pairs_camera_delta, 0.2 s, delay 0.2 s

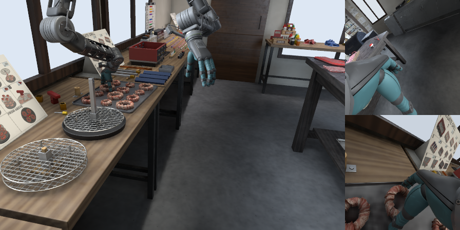R -377 -162 1483, -5 90 43, -56 -38 74, 96, tips 15 -10 124, 24 103 125, 7 104 126, -10 41 66. L 88 -134 944, -5 91 42, -49 -38 78, 96, tips 15 12 123, 21 -106 124, 4 -106 125, -13 -107 122. Base. Camera 1368, 5 -91 -42

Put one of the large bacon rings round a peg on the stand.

R: position x=+0 y=+0 z=+0 grip=-31 thumb thumb_x=+0 thumb_y=+13 thumb_z=+1 index index_x=+0 index_y=-15 index_z=+1 middle middle_x=+0 middle_y=-14 middle_z=+0 ring ring_x=+0 ring_y=+0 ring_z=+0 | L: position x=+0 y=+0 z=+0 | base forward=+0 left=+0 turn_left=+0.0
